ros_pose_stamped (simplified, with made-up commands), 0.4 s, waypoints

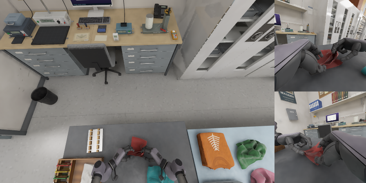R 119 -44 838, 5 80 -60, 92 20 34, 29, tips 15 25 124, 22 69 125, 5 69 125, -11 40 66, -27 38 60. L 127 43 830, 4 -76 -65, -92 22 -32, 29, tips 15 -25 124, 22 -69 125, 5 -69 125, -11 -40 66, -27 -38 60. Base. Camera 220 -2 1753, 41 -1 -91, -3 -100 0
right_pose: {position: {x: 0.1194, y: -0.0444, z: 0.8376}, orientation: {x: -0.501, y: -0.742, z: -0.383, w: 0.226}}
right_gripper: {position: 0.0290}
right_thumb: {thumb_x: 0.0152, thumb_y: 0.0249, thumb_z: 0.1241}
right_index: {index_x: 0.0224, index_y: 0.0688, index_z: 0.1254}
right_middle: {middle_x: 0.0050, middle_y: 0.0689, middle_z: 0.1251}
right_ring: {ring_x: -0.0113, ring_y: 0.0399, ring_z: 0.0662}
right_little: {little_x: -0.0271, little_y: 0.0377, little_z: 0.0595}
left_pose: {position: {x: 0.1269, y: 0.0432, z: 0.8304}, orientation: {x: 0.511, y: -0.750, z: 0.359, w: 0.217}}
left_gripper: {position: 0.0291}
left_thumb: {thumb_x: 0.0152, thumb_y: -0.0248, thumb_z: 0.1243}
left_index: {index_x: 0.0224, index_y: -0.0689, index_z: 0.1252}
left_middle: {middle_x: 0.0050, middle_y: -0.0688, middle_z: 0.1248}
left_ring: {ring_x: -0.0113, ring_y: -0.0399, ring_z: 0.0660}
left_little: {little_x: -0.0271, little_y: -0.0380, little_z: 0.0595}
base: {forward: 0.0000, left: 0.0000, turn_left: 0.000}

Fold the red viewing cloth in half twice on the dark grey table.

right_pose: {position: {x: 0.1094, y: -0.0441, z: 0.8376}, orientation: {x: -0.500, y: -0.741, z: -0.387, w: 0.228}}
right_gripper: {position: 0.0300}
right_thumb: {thumb_x: 0.0152, thumb_y: 0.0250, thumb_z: 0.1241}
right_index: {index_x: 0.0229, index_y: 0.0696, index_z: 0.1252}
right_middle: {middle_x: 0.0050, middle_y: 0.0689, middle_z: 0.1252}
right_ring: {ring_x: -0.0115, ring_y: 0.0399, ring_z: 0.0663}
right_little: {little_x: -0.0266, little_y: 0.0374, little_z: 0.0588}
left_pose: {position: {x: 0.1229, y: 0.0434, z: 0.8304}, orientation: {x: 0.507, y: -0.754, z: 0.351, w: 0.229}}
left_gripper: {position: 0.0295}
left_thumb: {thumb_x: 0.0153, thumb_y: -0.0249, thumb_z: 0.1243}
left_index: {index_x: 0.0220, index_y: -0.0693, index_z: 0.1248}
left_middle: {middle_x: 0.0050, middle_y: -0.0687, middle_z: 0.1249}
left_ring: {ring_x: -0.0114, ring_y: -0.0399, ring_z: 0.0661}
left_little: {little_x: -0.0272, little_y: -0.0380, little_z: 0.0596}
base: {forward: 0.0001, left: -0.0001, turn_left: 0.000}
